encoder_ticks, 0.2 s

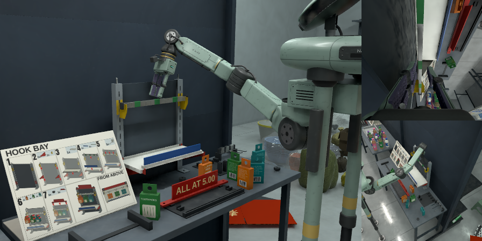R joints 22 111 -71 40 -69 108 -61, 856 78 392, 1 37 -93, -100 -1 -1, 26. Torso joints 619. Base. Camera -328 1067 575, 71 -68 -19, -69 -72 0
2303,3308,1244,2508,1257,3281,1353,26,619,0,0,2048

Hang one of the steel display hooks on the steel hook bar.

2385,3308,1275,2624,1273,3288,1319,26,619,0,0,2048
